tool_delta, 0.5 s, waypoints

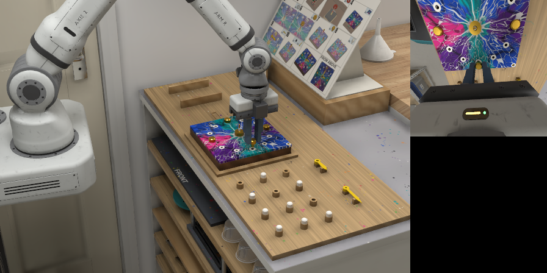R 101 871 1474, -1 100 0, 92 1 39, 16. Base. Camera 952, -1 51 86, 100 2 0

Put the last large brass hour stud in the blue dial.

R499500504500500500484 B500500500
